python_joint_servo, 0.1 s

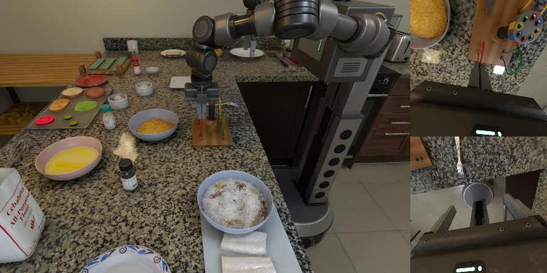R joints 131 15 -106 129 -61 27 -154, 375 -95 254, 0 0 -100, 0 -100 0, 110. L joints 109 26 -125 75 -64 27 48, 626 279 132, -1 -10 -99, -100 4 0, 2. Torso joints 806. Camera 681 1016 559, -8 -81 -58, -100 9 1
right.servo_j([2.279, 0.257, -1.848, 2.248, -1.063, 0.479, -2.692])
right.gripper.move(0.110)
left.servo_j([1.897, 0.453, -2.183, 1.300, -1.112, 0.476, 0.834])
left.gripper.move(0.002)
torso.move(0.806)

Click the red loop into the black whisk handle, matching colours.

right.servo_j([2.280, 0.258, -1.847, 2.250, -1.062, 0.478, -2.691])
left.servo_j([1.953, 0.447, -2.177, 1.294, -1.162, 0.520, 0.818])
left.gripper.move(0.000)
